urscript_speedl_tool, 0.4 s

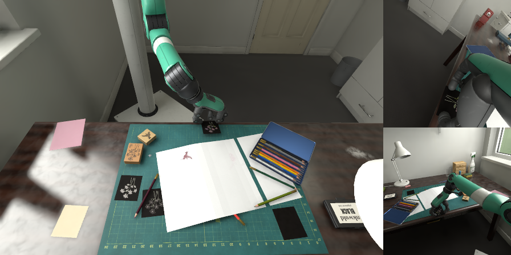R 92 584 528, -1 100 -1, 100 1 7, 33, tips 22 21 140, 23 93 142, 9 55 81. Camera 1341, 2 76 65, 100 -3 0

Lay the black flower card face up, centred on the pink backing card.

speedl(in_tool([-0.001, 0.001, -0.032, 0.00, 0.00, 0.00]), a=5)
rq_move(194)
set_thumb([0.000, 0.003, 0.000])
set_index([0.000, 0.000, -0.003])
set_middle([0.000, 0.000, 0.000])
